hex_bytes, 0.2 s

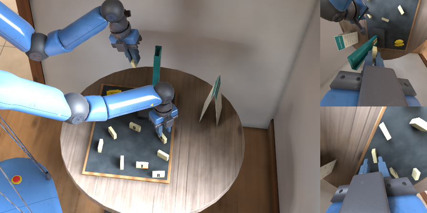R 90 1500 1097, 6 100 4, -85 7 -52, 28. L -26 1259 1229, 33 95 -2, -89 31 33, 11. Base. Camera 1577, 4 78 63, 100 -5 0

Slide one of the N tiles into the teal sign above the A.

7FC8017FF800800800B416586676FB7FA7CD63CFFF800800800
